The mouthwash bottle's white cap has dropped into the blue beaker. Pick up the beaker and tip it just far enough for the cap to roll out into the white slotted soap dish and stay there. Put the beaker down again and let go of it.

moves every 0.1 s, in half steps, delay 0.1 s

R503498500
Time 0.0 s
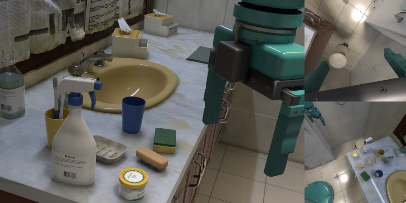C524 R532556343500600500544500410110e570499382

R499500507496504499500
R491506519491508498500
R477512536483516495500
R468518549477522492500e466532591
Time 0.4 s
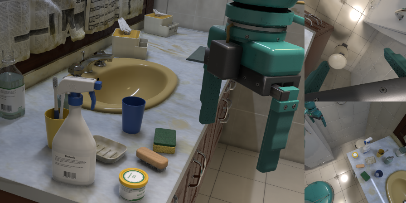C524 R531557346501600496540495409110e568501386

R466522561471524490500e462528604
R466518564471526490500e468536609
R467518565471526490500e474538609
R467516562471526490500e478542604
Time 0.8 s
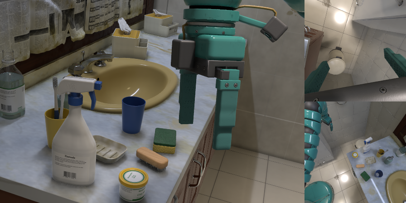C524 R524561357505597478525477406110e562508406

R469516564471526490500
R470518565471526490500e492538604
R472516566471528490500
R473514571473528491500
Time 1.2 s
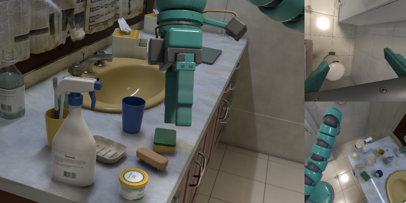C524 R516566373505589455502455411110e559517427

R475514566471528493500
R475516569473528491500
R475514572473528491500e516504601
R478516572473528491500e520500602
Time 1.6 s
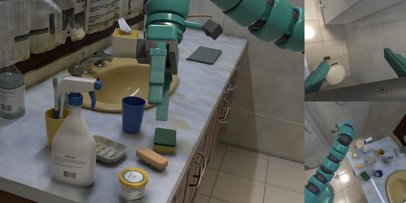C524 R510569387500578437481438424110e560532445

R481518583473532491500
R482516581473530491500
R486514571473528491500
R489516574474528490500
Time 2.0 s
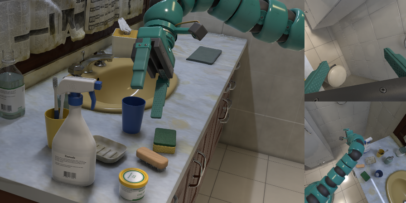C524 R505572403489564424463427443110e565537463

R493516575474528490500
R495516577474528493500
R498516577474530493500e536566547
R499518575474530490500e539562541
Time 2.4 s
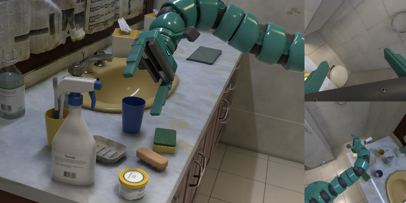C524 R503576420476550417448421467110e572553473

R503516576474528490500
R506518576476528491500
R507520575476530491500
R509518576476530491500
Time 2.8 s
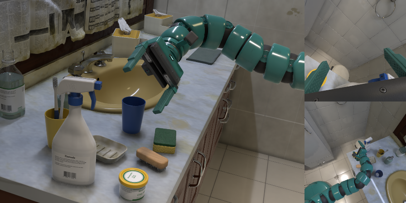C524 R503580436461536415439421495110e580567480

R514522573475528488500
R516520574477530490500
R517522573477530490500
R519526571477530490500
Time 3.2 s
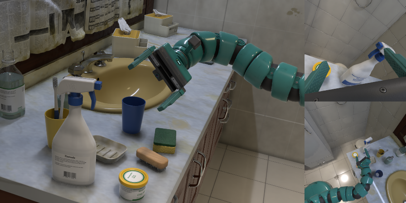C524 R506585453445525421435428523110e590579482

R519524574477530490500
R521526571478530488500
R521528568478530488500
R521530568478530488500
